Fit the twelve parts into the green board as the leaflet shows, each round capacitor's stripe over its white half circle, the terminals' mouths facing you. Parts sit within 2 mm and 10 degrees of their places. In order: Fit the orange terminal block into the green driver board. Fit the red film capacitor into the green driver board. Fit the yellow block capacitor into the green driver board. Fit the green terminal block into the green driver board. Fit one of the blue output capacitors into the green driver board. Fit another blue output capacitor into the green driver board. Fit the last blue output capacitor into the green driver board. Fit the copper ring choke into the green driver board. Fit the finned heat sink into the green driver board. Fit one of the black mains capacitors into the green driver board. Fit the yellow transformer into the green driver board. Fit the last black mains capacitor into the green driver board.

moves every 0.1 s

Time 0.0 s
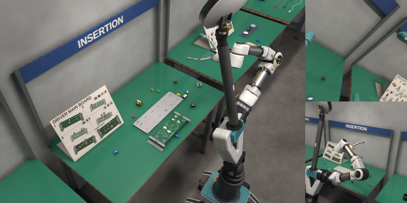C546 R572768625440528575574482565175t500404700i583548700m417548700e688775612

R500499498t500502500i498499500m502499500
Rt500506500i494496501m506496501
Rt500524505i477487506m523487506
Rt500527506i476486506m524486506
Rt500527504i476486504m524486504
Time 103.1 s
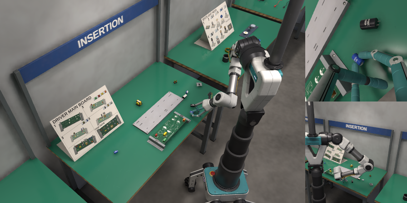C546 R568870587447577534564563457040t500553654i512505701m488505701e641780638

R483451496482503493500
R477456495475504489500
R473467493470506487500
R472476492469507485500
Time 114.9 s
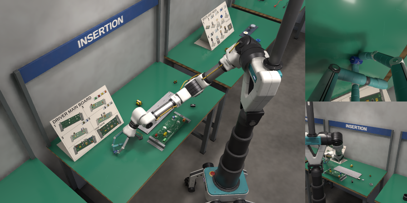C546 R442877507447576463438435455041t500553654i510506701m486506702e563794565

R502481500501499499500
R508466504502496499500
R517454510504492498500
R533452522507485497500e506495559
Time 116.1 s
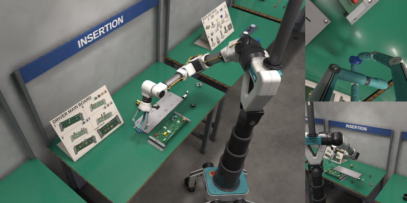C546 R482854533482590461477457413040t500553654i509506701m485505702e573784612

R567497544505464493500
R567498544503464493500
R567498544501464493500
R567499544500464493500
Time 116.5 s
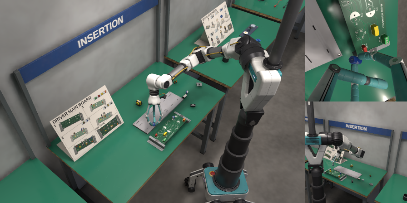C546 R505854547503592462509462408040t500553654i509506701m485505702e579776626

R567499544498464493500
R567500544497465492500
R567500544495465492500
R566503544494466492500
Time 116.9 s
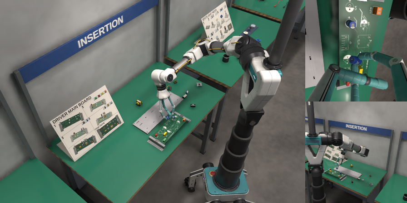C546 R527854562523591465540458418040t500553654i509506701m485505702e586769636

R565506543492466492500
R565512543491467491500
R564517542490468491500
R563525541489469491500
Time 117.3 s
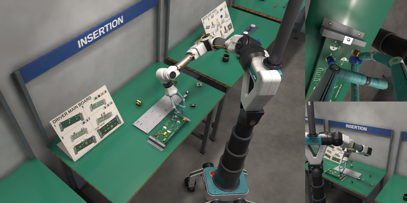C546 R546856574541586468560449438040t500553654i509506701m485505702e592764642

R559532538489472492500
R547540530491478494500
R533544520493485496500
R519540510496491497500
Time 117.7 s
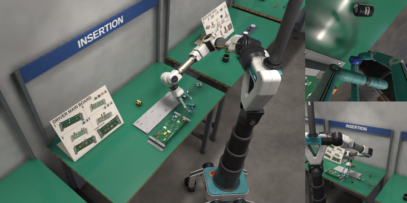C546 R565867586556578473569438464040t500553654i509506701m485505702e596767642

R509532504
R504519501
hold
hold
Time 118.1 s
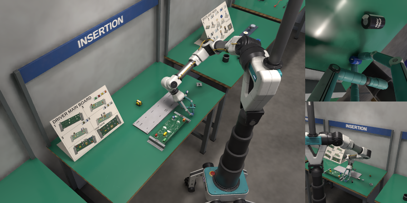C546 R568876588559576474570435469040t500553654i509506700m485505702e596771639

R500500499501500501500
hold
hold
hold
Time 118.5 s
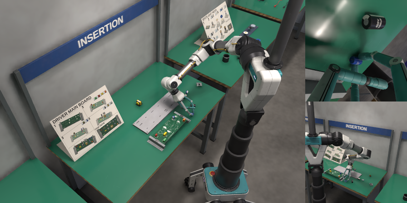C546 R568877588559577474570436469040t500553654i509506700m485505702e596771639

R501499499
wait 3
Ri505503500m496502500
Ri504502499m494503500
Ri504502499m494504500
R501498499i505503500m498502500
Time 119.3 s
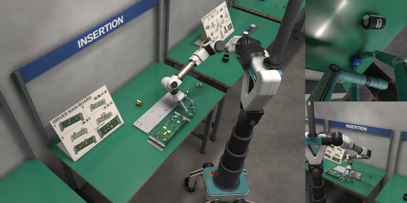C546 R568877588559577474570436469047t500553654i513508700m480508702e596771639

Ri504502500m502501499
Rm503501498
hold
hold
hold
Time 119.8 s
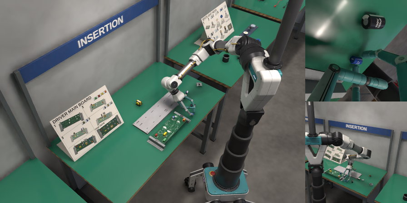C546 R568876588559577474570436469049t500553654i517510700m482510700e596771639

R502497499503500506500
R503495498506500513500
R505493498509500520500
R507492497511500524500
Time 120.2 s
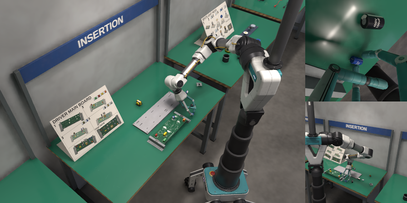C546 R568876588551584479576445466049t500553654i517510700m482510700e599767643

R507492496512501527500
R508493495512501528500
R508493494511501529500
R508494493511500529500
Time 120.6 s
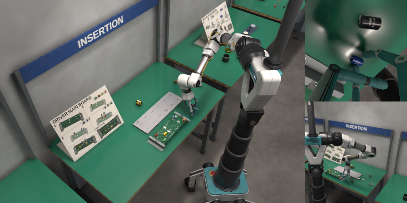C546 R568875588520598493589479459049t500553654i517510700m482510700e609760649

R508495493511500529500
R508496493512500529500
R508496493512500529500
R508497494512500529500
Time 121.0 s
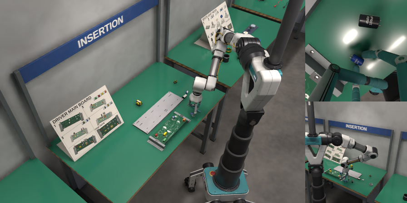C546 R568875588490599507590512459049t500553654i517510700m482510700e617759651

R508498494512500530500
R508499494512500530500
R508501494512500530500e526528486
R507501493512500529500
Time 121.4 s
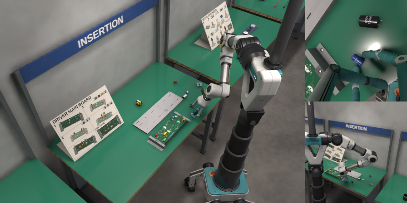C546 R569875587464591518583540462049t500553654i517510700m482510700e625766648

R506502494511500525500
R505501495508500520500
R504501496505500513500
hold
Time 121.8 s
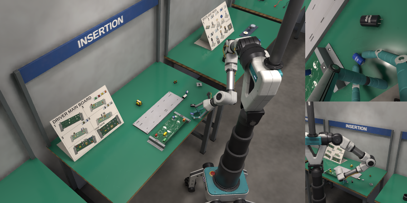C546 R569874587443578527570563467049t500553654i517510700m482510700e631775642

hold
hold
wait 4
R499499500
hold
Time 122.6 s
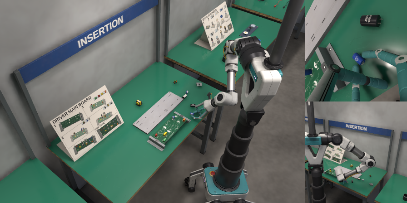C546 R569875587442577527569564467049t500553654i517510700m482510700e632776642

hold
hold
hold
Ri496497501m505498501
hold
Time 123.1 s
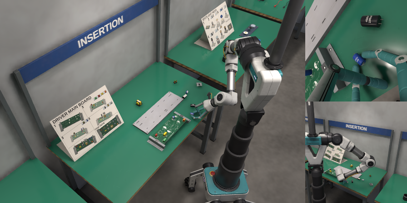C546 R569874587442577527569564467048t500553654i516510700m483509700e632775642

R500499499i495497501m505497501
Ri494496499m507496499
Ri493496499m508496498
Ri492496499m509496498
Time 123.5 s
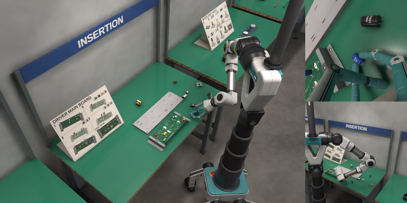C546 R569874587442577527569564467041t500553654i513506701m488506701e632775642

Ri492499499m508498498
Rm507499498
Rm507500498
hold
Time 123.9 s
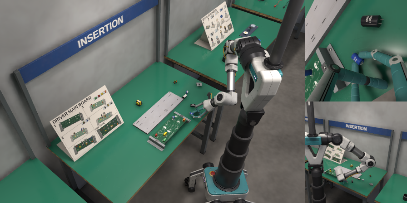C546 R569874587442577527569564467040t500553654i512505702m488505701e632775642

hold
R500490499
R499479499
R496463499495501498500
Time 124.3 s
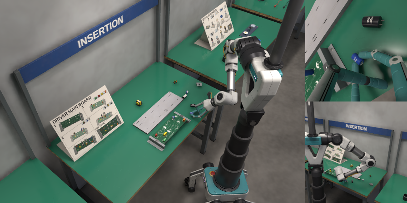C546 R569872587442577527569564467040t500553654i512505702m488505701e632775643

R492452499489503496500
R485450499480505493500
R481456499473507490500
R477467498469509487500
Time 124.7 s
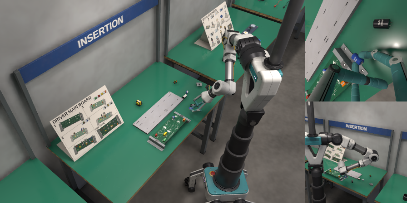C546 R565859586448584516571553454040t500553654i512506702m488505701e627759651

R476477497467510484500
R475486497468511482500
R475491498469511482500
R477494498473511482500
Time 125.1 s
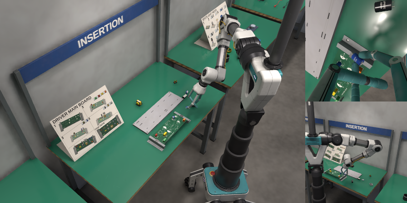C546 R559854584464593490571520433040t500553654i512506702m488505701e620737658

R479495499476509484500
R482496499480508485500
R485498499483507487500
R486498499486506487500
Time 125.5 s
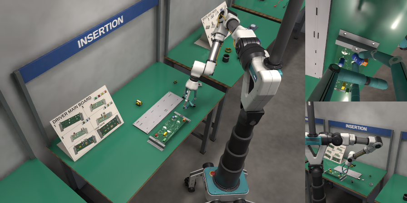C546 R554854583478593470565491425040t500553654i512506702m488505701e618731658

R488499498487506488500
R488499498488506487500
R489500498488506486500
R488500498487505485500
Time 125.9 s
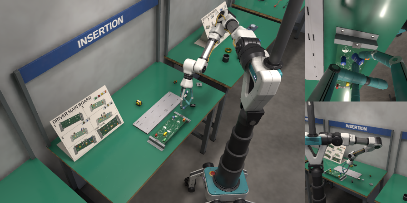C546 R550854583488590458558472423040t500553654i512506702m488505701e616733658

R486500497486506483500
R483501496484506479500
R480502495482507475500
R477504494481507472500
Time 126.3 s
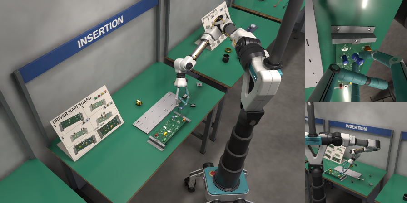C546 R545855582502583445544450426040t500553654i512506702m488505701e612742656

R477507493481507470500
R480516493484505474500
R487525494488503480500
R493528496
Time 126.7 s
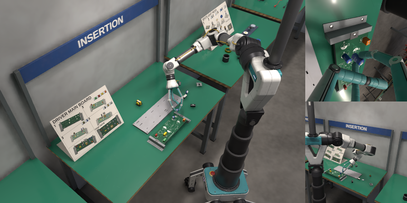C546 R540858580520568430522427436040t500553654i512506702m488505701e602760647

R498526497
R500517498
hold
hold
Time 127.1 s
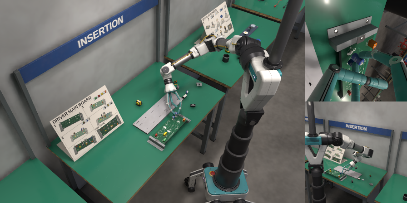C546 R539865579523565428518424438040t500553654i512506702m488505701e599767643

hold
hold
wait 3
R502498500
hold
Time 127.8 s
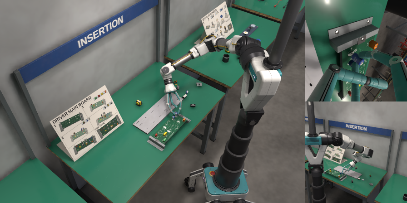C546 R539865579523565428518424437040t500553654i512506702m488505701e599767643

hold
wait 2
R502500499500501499500
R502501499500502499500
R502502499
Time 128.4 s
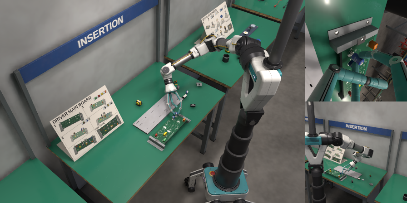C546 R539865579523565428517424437040t500553654i512506702m488505701e599767643

R501502499
R501502499
R501502499
hold
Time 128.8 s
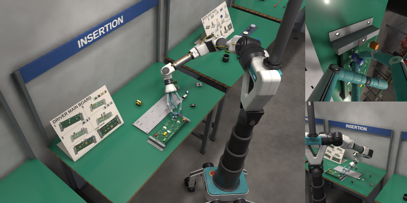C546 R539867579522565427516424437040t500553654i512506702m488505701e599767643

hold
hold
R501499499
Re496499499
hold
